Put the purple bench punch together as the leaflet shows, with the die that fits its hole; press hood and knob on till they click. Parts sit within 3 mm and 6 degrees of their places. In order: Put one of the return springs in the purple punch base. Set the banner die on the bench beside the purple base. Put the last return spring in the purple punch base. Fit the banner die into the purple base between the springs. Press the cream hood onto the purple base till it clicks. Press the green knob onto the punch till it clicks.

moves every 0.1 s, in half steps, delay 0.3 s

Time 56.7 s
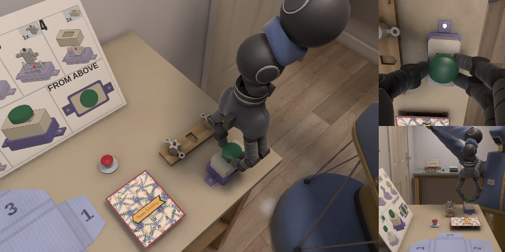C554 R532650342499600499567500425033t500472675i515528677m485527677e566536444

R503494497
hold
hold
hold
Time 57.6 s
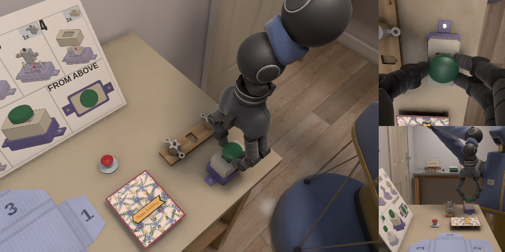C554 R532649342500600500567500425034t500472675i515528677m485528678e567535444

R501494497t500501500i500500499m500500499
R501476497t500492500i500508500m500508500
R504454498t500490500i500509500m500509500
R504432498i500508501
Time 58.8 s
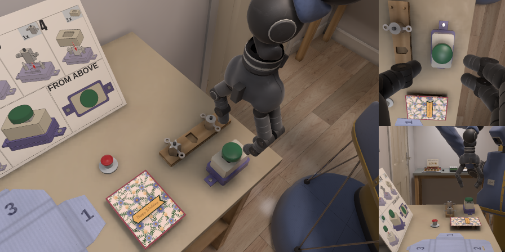C554 R532631342499600500567500426060t500458677i515541678m485541678e575527444

hold
hold
R501498497
hold
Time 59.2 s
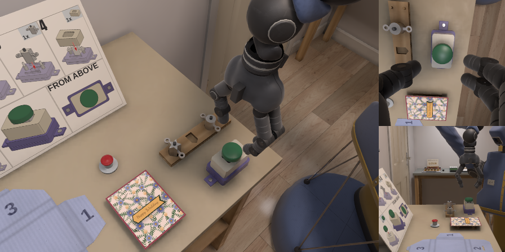C554 R532631342500600500567500425061t500458677i515541678m485541678e575527444

hold
hold
hold
hold
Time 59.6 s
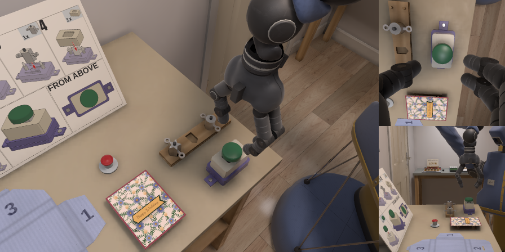C554 R532631342500600500567500425061t500458677i515541678m485541678e575527444

done
